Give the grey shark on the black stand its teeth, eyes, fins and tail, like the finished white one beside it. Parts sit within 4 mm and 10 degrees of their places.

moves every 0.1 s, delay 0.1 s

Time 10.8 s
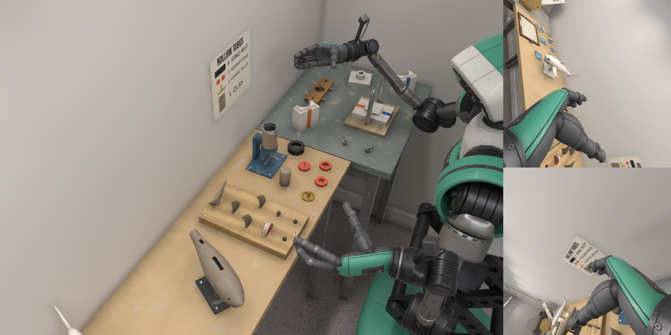C544 R543684557455492411411503545096t515488623i521606624m504606625r487607622l472604602e648743567 L529672390444491583581473552096t515512623i521394624m504394625r487393622l472396602e597751384

hold
Rm500498500
Ri498500500m500481499r500489501l500498501
Ri496500500m500456485r500458494l502476507
Ri495500500m502444462r502436467l506446496
Rm502457456r503448447l507438468
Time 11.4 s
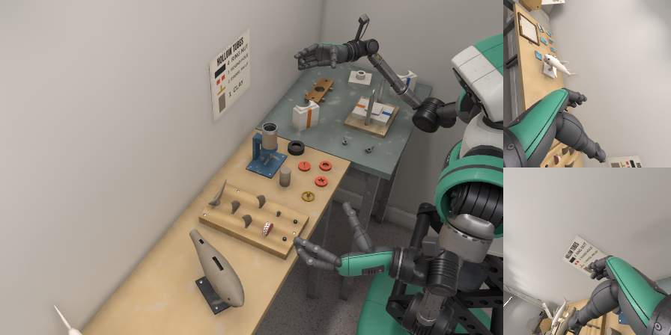C544 R543684557455492411411503545081t515488623i518606624m504563611r488565615l474579609e648743567 L529672391445491583581473552096t515512623i521394624m504394625r487393622l472396602e597751384

Ri498500500m502481468r502476454l504461454
Rm501495486r501496475l501488464
Rm500499493r500500493l500500483
Rm500500495
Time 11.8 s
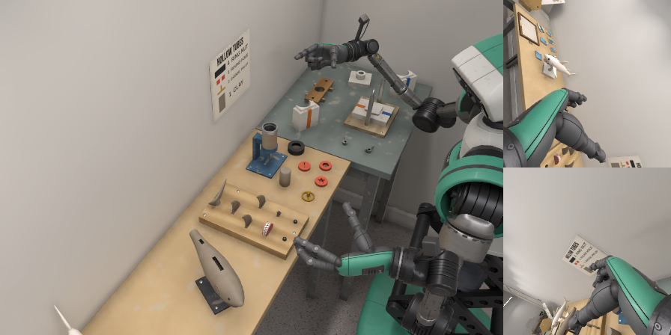C544 R543684557455492411411503545072t515488623i516605624m506543578r490540568l478539563e648743567 L529672391445491583581473552096t515512623i521394624m504394625r487393622l472396602e597751384

R501496500r500500498l501500497e505493505 L501496500
R502487499e512480512 L502489499e500490501
R502477499500500501500e516466515 L502479499500500501500e499481502
R502471499e515460514 L502473499e499475501
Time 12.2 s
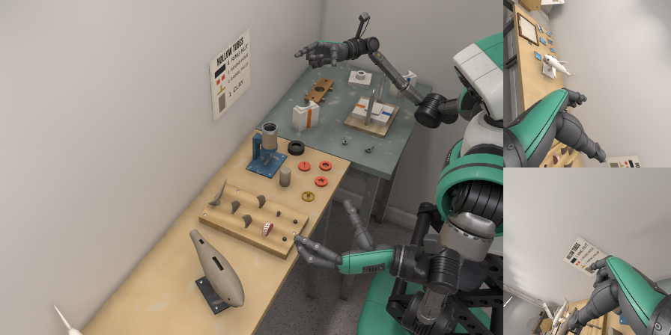C544 R543680557455492411411503545072t515488623i516605624m506544574r490540566l479539560e652737571 L529667390445490583582474551096t515512623i521394624m504394625r487393622l472396602e596747384

R501471500e512459512 L501471499e499473499
R500475500e510463508 L500475500e500475500
R499481501e509467505 L498480501500500499500e501477503
R498488501e509471502 L498486501e504482508
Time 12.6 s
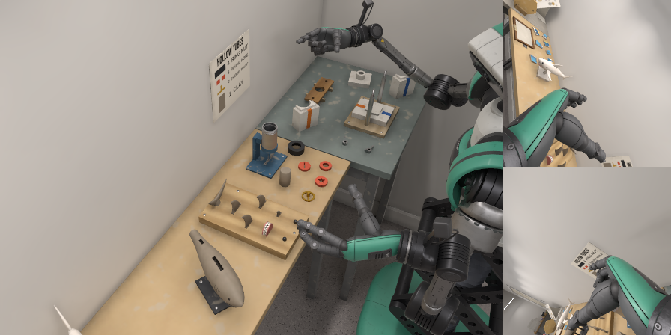C544 R544669557455492411411502545072t515488623i516605624m506544574r490540566l479539560e656722575 L529657390445490583582474552096t515512623i521394624m504394625r487393622l472396602e596736384

R498496501500500499500e508480501 L498494501e504489508
hold
hold
hold
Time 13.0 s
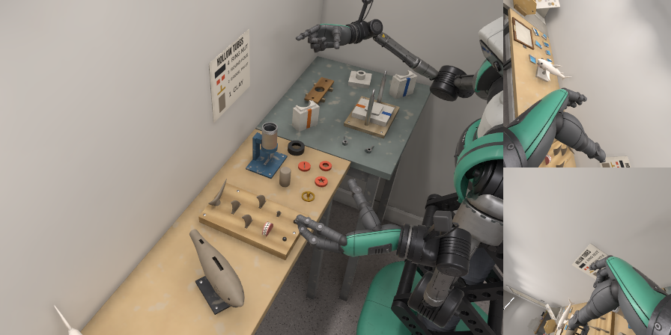C544 R543669557455492411411503545072t515488623i516605624m506544574r490540566l479539560e658716575 L529656390445490583582473551096t515512623i521394624m504394625r487393622l472396602e598734386

hold
hold
B500501500
B499504498
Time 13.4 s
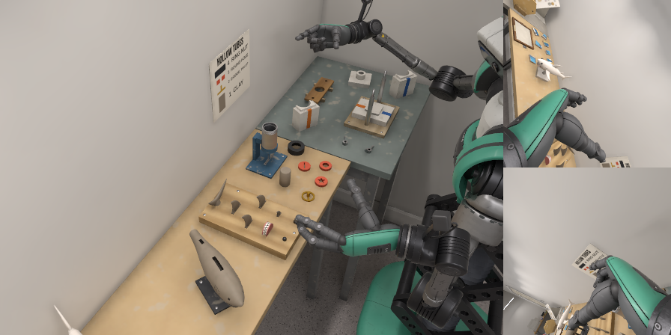C544 R543668557455492411411503545072t515488623i516605624m506544574r490540566l479539560e658717575 L529656390445491583582474552096t515512623i521394624m504394625r487393622l472396602e597734386

R500499500 B499509496
B498514493
B498519491
B497524489
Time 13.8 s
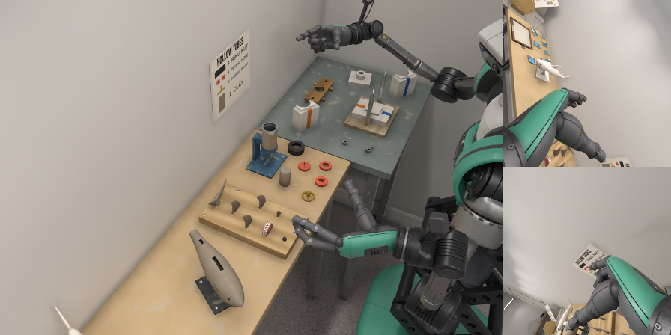C544 R543668554453492412412503547072t515488623i516605624m506544574r490540566l479539560e658717571 L526655388446491584582474550096t515512623i521394624m504394625r487393622l472396602e594734382

B497529487
B497533484
B496537482
B496541480
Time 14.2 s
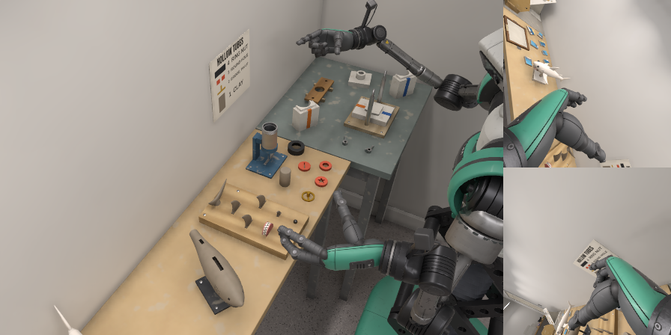C544 R543668548450492414413503550072t515488623i516605624m506544574r490540566l479539560e658717562 L520655383449490585584474547096t515512623i521394624m504394625r487393622l472396602e589734376

B495545479
B496549477
B495552476
B495554475
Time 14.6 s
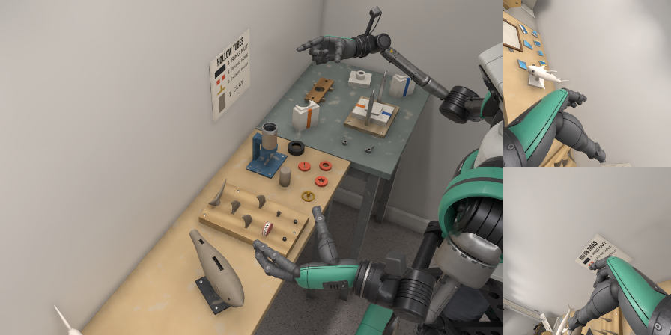C544 R542668536444492417417503556072t515488623i516605624m506544574r490540566l479539560e657717540 L507655373455490589587474541096t515512623i521394624m504394625r487393622l472396602e574734360

B494556474
B494559472
B494561471
B494562471
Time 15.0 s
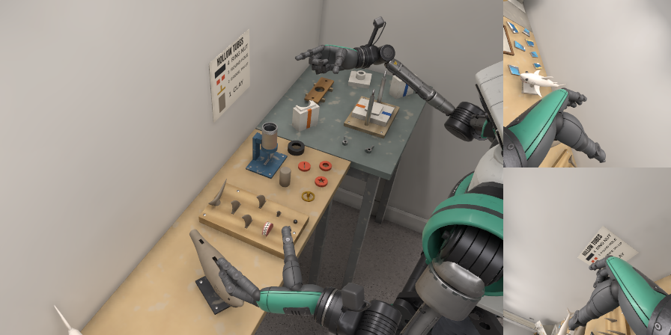C544 R539668523438492422421503562072t515488623i516605624m506544574r490540566l479539560e655717518 L492655363462490592590474535096t515512623i521394624m504394625r487393622l472396602e558734345

B495563471
B495564470
B494564470
B494563470
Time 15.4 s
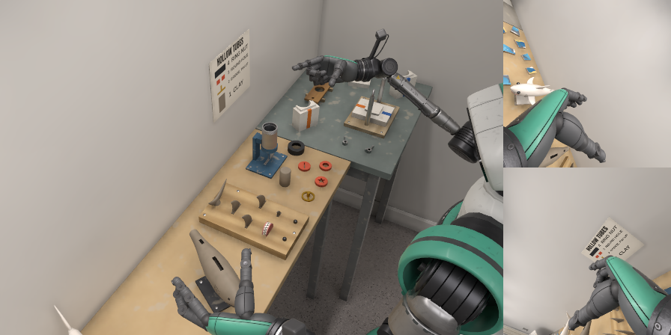C544 R535668509432492427427503568072t515488623i516605624m506544574r490540566l479539560e650717495 L475656353470490595593474527096t515512623i521394624m504394625r487393622l472396602e539734330

B494562471
B494561471
B494560472
B495558472
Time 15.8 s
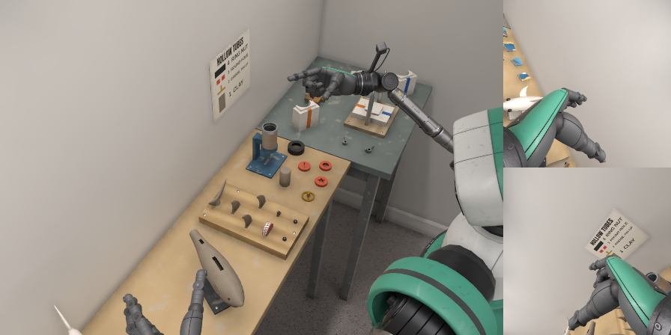C544 R530668495426493433433503574072t515488623i516605624m506544574r490540566l479539560e644717472 L458656345477490597594474519096t515512623i521394624m504394625r487393622l472396602e520734316

B495556474
B495553475
B495550477
B495546478
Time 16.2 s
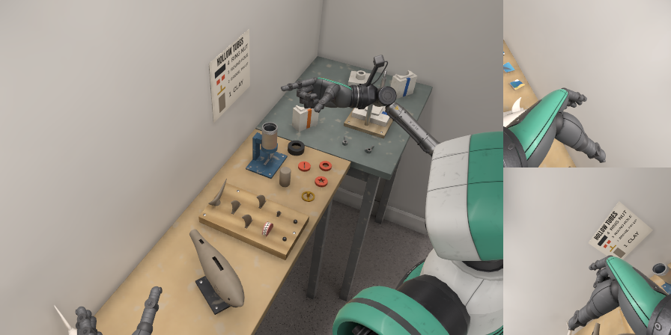C544 R525668484422493438438503578072t515488623i516605624m506544574r490540566l479539560e637717453 L442656339484490598596473513096t515512623i521394624m504394625r487393622l472396602e502734307

B495543480
B496539481
B497535483
B497531485
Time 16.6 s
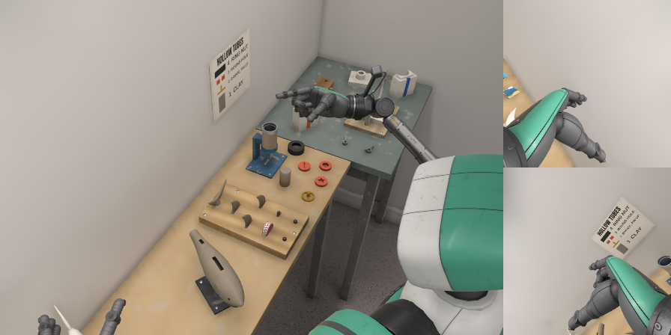C544 R521668477419493442442503581072t515488623i516605624m506544574r490540566l479539560e632717442 L431656336489490599596474508096t515512623i521394624m504394625r487393622l472396602e492734301

B497527488
B497522490
B498516492
B499511494
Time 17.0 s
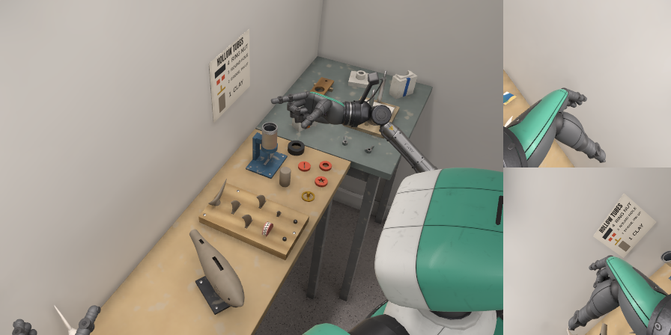C544 R517668471417493445445503583072t515488623i516605624m506544574r490540566l479539560e627717431 L423656333493490599596473505096t515512623i521394624m504394625r487393622l472396602e481734296

B499507497
hold
hold
hold
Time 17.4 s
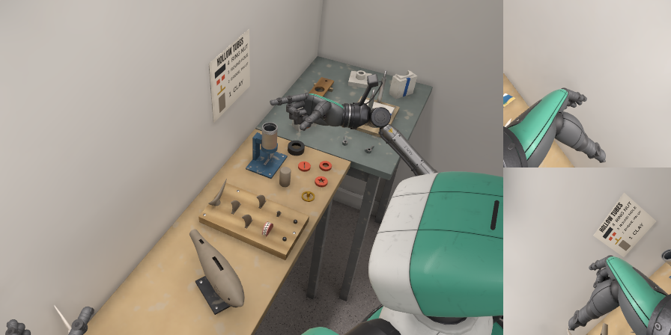C544 R517668471417493445445503584072t515488623i516605624m506544574r490540566l479539560e626717430 L422656333493490599596474504096t515512623i521394624m504394625r487393622l472396602e479734296

hold
hold
hold
hold
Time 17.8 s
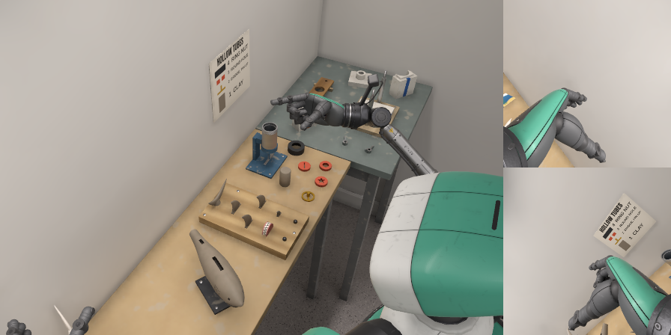C544 R517668471417493445445503583072t515488623i516605624m506544574r490540566l479539560e626717430 L422656333493490599596474504096t515512623i521394624m504394625r487393622l472396602e479734296

hold
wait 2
R500497499499499501500
R499493497497499503500
R498487494494498506500e499499501
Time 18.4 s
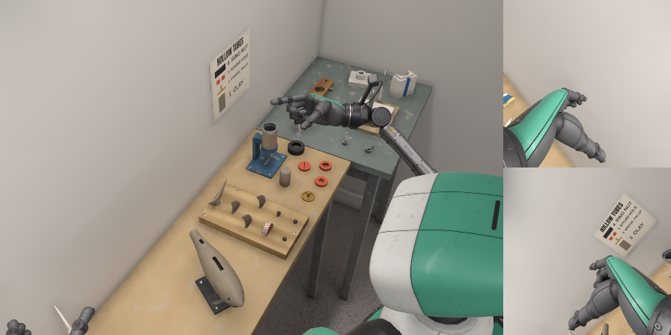C544 R517667470417490445444503583072t515488623i516605624m506544574r490540566l479539560e626717430 L422656333493490599596474504096t515512623i521394624m504394625r487393622l472396602e479734295

R497482492491496509500e500498502
R497477491489495511500e499497502
R498474491486494513500e497498502
R499470491482493515500e497498502
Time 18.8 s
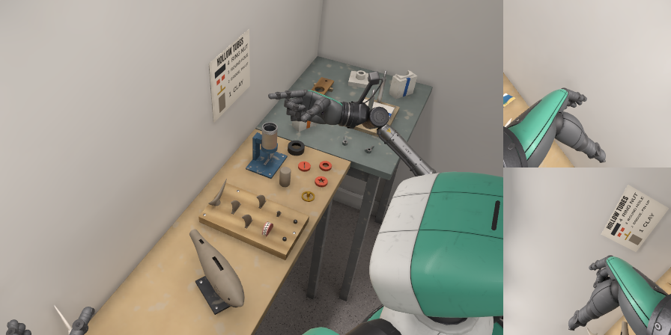C544 R516658467423471443439507579072t515488623i516605624m506544574r490540566l479539560e625716431 L422655333493490599596474504096t515512623i521394624m504394625r487393622l472396602e479734295

R500468493478492517500e496498503
R501466496475492517500e495497503
R501467500472491517500e495497503
R502470504469490517500e494496503
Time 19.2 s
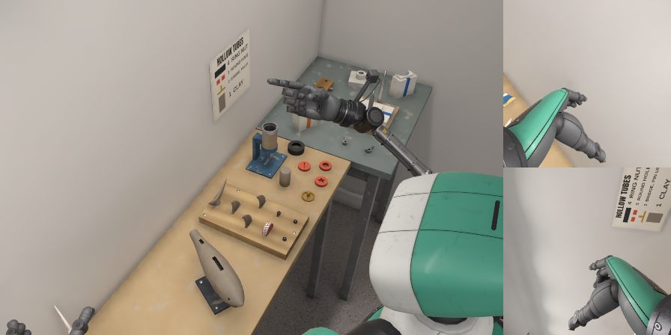C544 R517643466440437451428516567072t515488623i516605624m506544574r490540566l479539560e623714432 L422655333493490599596474504096t515512623i521394624m504394625r487393622l472396602e479734295

R501475509465489516500e494497503
R499481514461489515500e494496504
R495488517458488513500e494496504
R491498520456488510500
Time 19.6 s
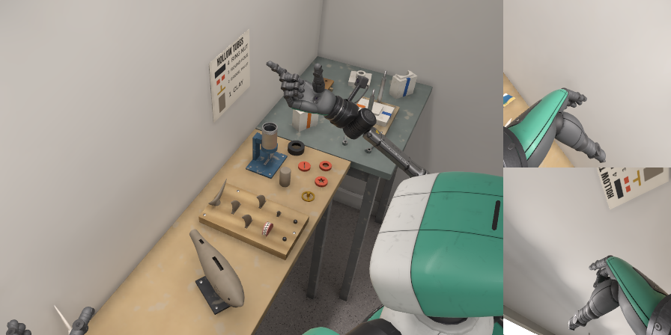C544 R517634472462409485415529543072t515488623i516605624m506544574r490540566l479539560e621713433 L422656333493490599596474504096t515512623i521394624m504394625r487393622l472396602e479734295

R486508520455487507500
R480520519453487503500e495494504
R475530513452486500500
R470540506451486496500e495493505
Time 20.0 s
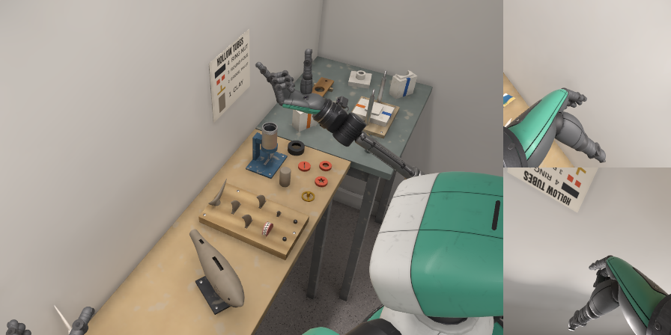C544 R512639481466411531408538510072t515488623i516605624m506544574r490540566l479539560e619712434 L422656333493490599596474504096t515512623i521394624m504394625r487393622l472396602e479734295

R468548498452486493500e494493505
R469555490452486490500e495493504
R477560488452488487500e498494503
R489566489451492483500e500495503
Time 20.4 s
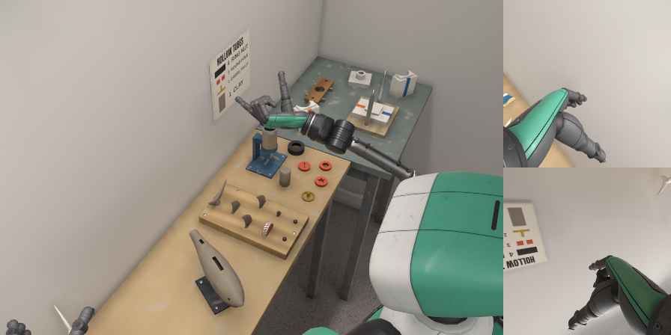C544 R499661481449451571414539466072t515488623i516605624m506544574r490540566l479539560e617709436 L422656333493490599596474504096t515512623i521394624m504394625r487393622l472396602e479734295

R501568489452495480500e503496502
R508565482453495479500e503496502
R513558473456494479500e503497501
R517550466460493479500e503498501
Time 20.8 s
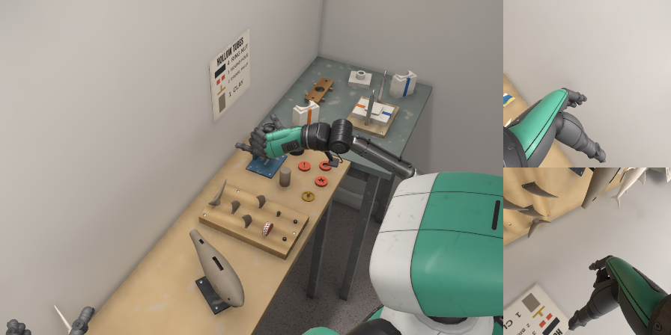C544 R499693473439524575429526434072t515488623i516605624m506544574r490540566l479539560e618708437 L422656334493490599596474504096t515512623i521394624m504394625r487393622l472396602e479734296

R520540462465493480500e502498501
R522531461469492481500
R523523463473492482500
R523516467477492484500
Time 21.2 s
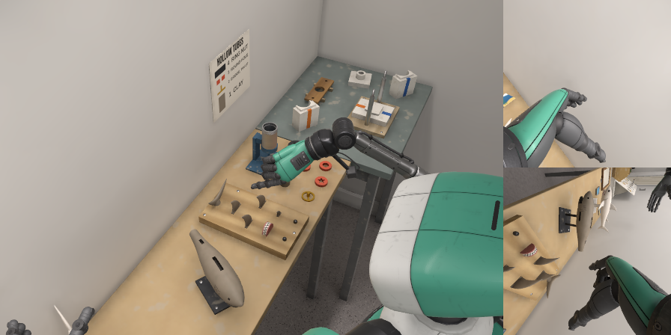C544 R508708457445568549442511419072t515488623i516605624m506544574r490540566l479539560e619707437 L422656333493490599596474504096t515512623i521394624m504394625r487393622l472396602e479734295

R521511471481493487500
R518507476485493489500
R514504482489495492500
R510502488492496494500
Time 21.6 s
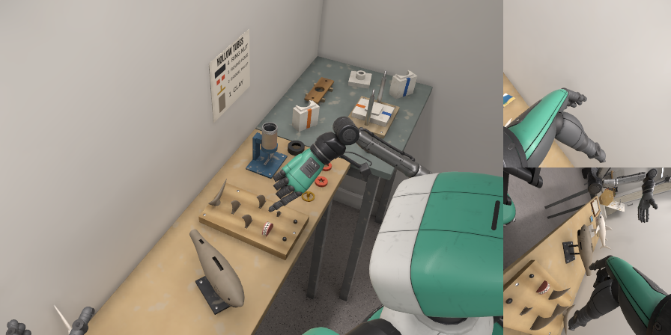C544 R516712446453583529450501413072t515488623i516605624m506544574r490540566l479539560e620707437 L422656333493490599596474504096t515512623i521394624m504394625r487393622l472396602e479734295

R506501493495498496500
hold
hold
R500501500
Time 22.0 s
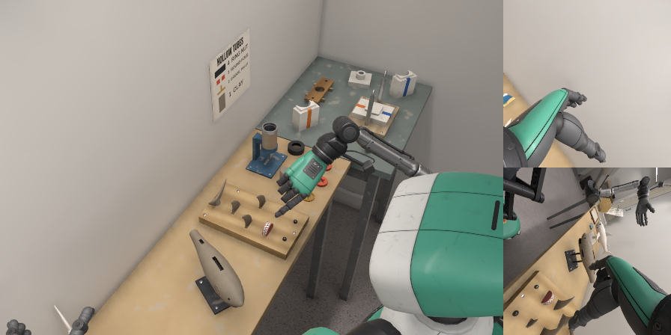C544 R518713444456587523452498412072t515488623i516605624m506544574r490540566l479539560e619707437 L422656333493490599596474504096t515512623i521394624m504394625r487393622l472396602e479734295

R499503501500500501500t500506501i499495501
R498507502501500502500t500511501i499489501
R497511504501499503500t500512501i500489501
R497516505502499504500t500513500i500488500
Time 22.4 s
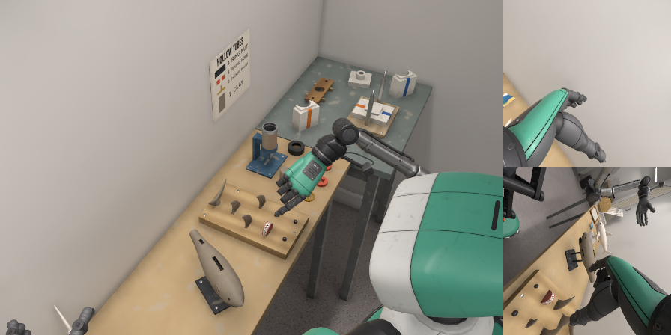C544 R517715444454586523453498412057t515498624i515595625m506544574r490540566l479539560e620708436 L422656333493490599596474504096t515512623i521394624m504394625r487393622l472396602e479734295

R496520507502498507500t500513500i500487500
R496524507503498508500t500505500i500494500l500500499
R494526508502498507500t500520499i501480499m500500498r500501498l500500498
R492527508502499505500t500502500i500498500m501500500r500501500l500500499
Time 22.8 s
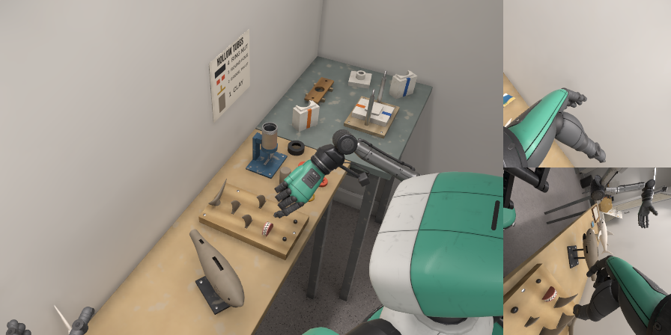C544 R515724447445580524455497411039t515510624i515583625m506544574r490540566l479539559e622713433 L422656333493490599596474504096t515512623i521394624m504394625r487393622l472396602e479734295

R489526509500500500500t501517498i501483498m500500498r500500499l500500499
R487525509499501496500t500495500i500507500m500500501r500500501l500500501
R485521508498502493500
R486518507498502493500
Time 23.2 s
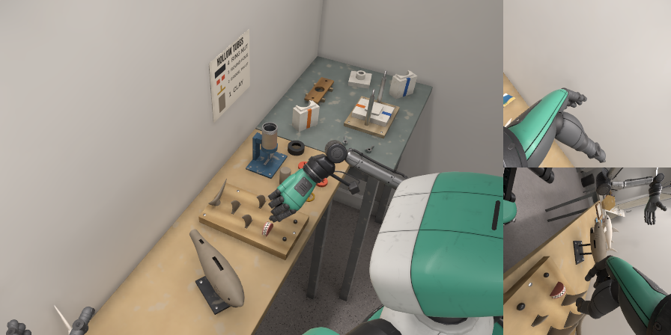C544 R510734451448582524454497411031t515515624i515579625m506544574r490540566l478539559e617715432 L422656333493490599596474504096t515512623i521394624m504394625r487393622l472396602e479734295

R488514506499502494500
R491512505499501496500
R494509503499501497500t500499500
R497507502
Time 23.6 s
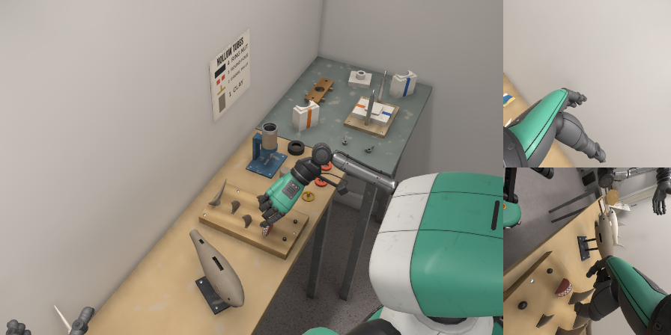C544 R506740453454586523453498412036t515512624i515582625m506544574r490540566l478539560e611715433 L422656333493490599596474504096t515512623i521394624m504394625r487393622l472396602e479734295

R498504500
hold
hold
hold
R502509500500499499500t500505500i500495500
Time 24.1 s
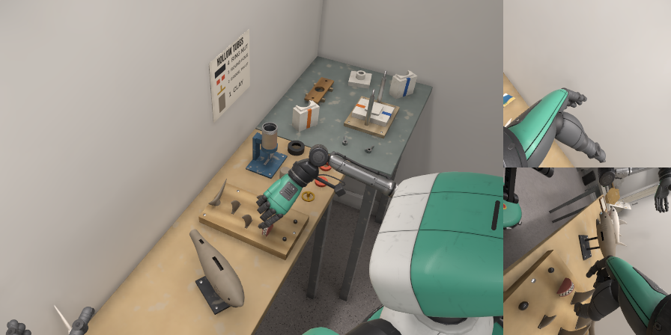C544 R506741453455586523452498412037t515511624i515582625m506544574r490540566l478539560e610715433 L422656333493490599596474504096t515512623i521394624m504394625r487393622l472396602e479734295

R503518499
R502522499500499499500t500505500i500495500
R501518499t500504500i500496500
R500515499t500503500i500496500
